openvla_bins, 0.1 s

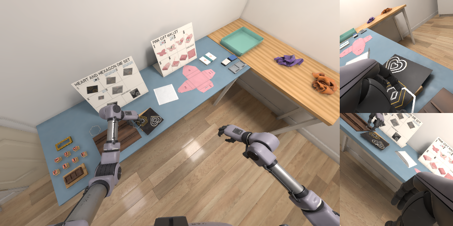R 330 149 693, 0 41 91, -68 -67 30, 30, tips 15 24 125, 22 69 125, 5 70 125, -13 70 122, -33 70 109. L -242 78 820, 6 55 83, -91 37 -18, 21, tips 14 -22 124, 23 -71 126, 5 -44 66, -12 -42 59, -27 -39 54. Base. Head -3 66. Camera 831, 0 -41 -91

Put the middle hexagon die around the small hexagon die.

128 128 128 128 128 128 80 128 128 128 128 128 128 128 128 128 128 128 128 128 128 128 134 122 131 128 128 128 14 128 128 128 128 128 128 128 128 128 128 128 128 128 128 128 128 128 128 128 128
